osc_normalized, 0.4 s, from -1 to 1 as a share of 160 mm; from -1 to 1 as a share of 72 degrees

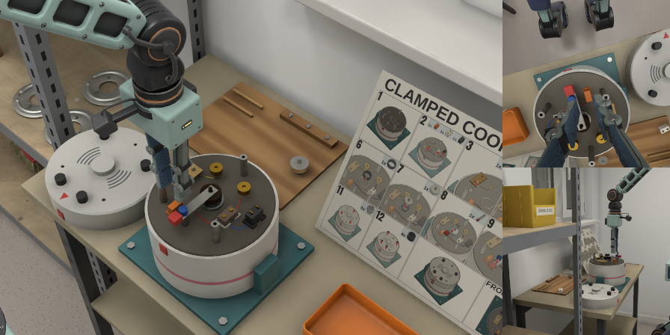R 397 9 931, 0 1 -100, -11 99 1, 26. Base. Camera 43 -602 1754, 42 51 -75, 76 -65 -2

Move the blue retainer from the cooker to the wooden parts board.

[-0.001, -0.130, -0.050, 0.000, 0.000, 0.000, 0.63, 0.000, 0.000, 0.000]
